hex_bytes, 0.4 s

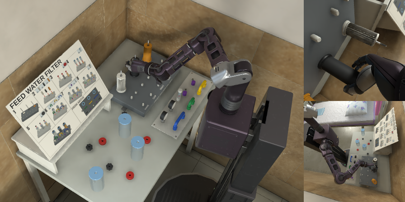R 5 1354 1246, -20 37 91, -97 5 -24, 51, tips 13 7 104, 20 71 106, 5 71 106, -9 34 53, -19 34 46. Base. Camera 1475, 5 80 60, 100 -7 0

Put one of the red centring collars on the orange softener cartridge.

7D07F87798008008006198008008008008008008008008008018028158057F6814800800800
